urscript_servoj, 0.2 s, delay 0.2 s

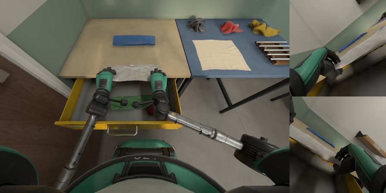R joints 26 34 -63 119 -52 -67 82, 499 -45 779, 71 1 -70, 70 1 71, 18, tips 16 34 123, 21 66 125, 4 67 125, -13 63 122, -27 64 109. L joints -12 14 -12 126 -38 -26 45, 506 170 779, 71 0 -71, -71 0 -71, 22, tips 15 -30 124, 21 -66 125, 4 -67 125, -13 -63 122, -27 -64 109. Torso joints 177. Base. Head 0 50. Camera 162 0 1201, 47 0 -88, 0 -100 0
servoj([0.4593, 0.5866, -1.0980, 2.0829, -0.9109, -1.1695, 1.4348]) # right
rq_move(207) # right
set_thumb([0.016, 0.034, 0.123]) # right
set_index([0.021, 0.066, 0.125]) # right
set_middle([0.004, 0.067, 0.125]) # right
set_ring([-0.013, 0.063, 0.122]) # right
set_little([-0.027, 0.064, 0.109]) # right
servoj([-0.2007, 0.2404, -0.2142, 2.2029, -0.6639, -0.4452, 0.7914]) # left
rq_move(198) # left
set_thumb([0.015, -0.030, 0.124]) # left
set_index([0.021, -0.066, 0.125]) # left
set_middle([0.004, -0.067, 0.125]) # left
set_ring([-0.013, -0.063, 0.122]) # left
set_little([-0.027, -0.064, 0.109]) # left
set_torso([0.177])
set_base([0.000, 0.000, 0.0000])
set_head([0.0014, 0.8721])

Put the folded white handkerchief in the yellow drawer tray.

servoj([0.4646, 0.5877, -1.0897, 2.0893, -0.8917, -1.1693, 1.4232]) # right
rq_move(218) # right
set_thumb([0.016, 0.035, 0.123]) # right
set_index([0.021, 0.061, 0.124]) # right
set_middle([0.004, 0.065, 0.124]) # right
set_ring([-0.013, 0.061, 0.121]) # right
set_little([-0.027, 0.062, 0.109]) # right
servoj([-0.1853, 0.2525, -0.2195, 2.2088, -0.6443, -0.4669, 0.7817]) # left
rq_move(225) # left
set_thumb([0.015, -0.034, 0.125]) # left
set_index([0.021, -0.059, 0.126]) # left
set_middle([0.004, -0.061, 0.125]) # left
set_ring([-0.013, -0.059, 0.122]) # left
set_little([-0.027, -0.062, 0.109]) # left
